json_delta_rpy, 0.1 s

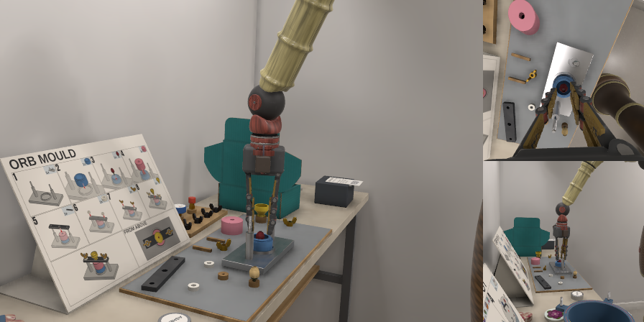R 655 149 912, 0 0 -100, -64 -77 0, 30. Camera -197 811 1259, 80 -57 -19, -57 -82 4

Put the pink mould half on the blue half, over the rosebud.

{}
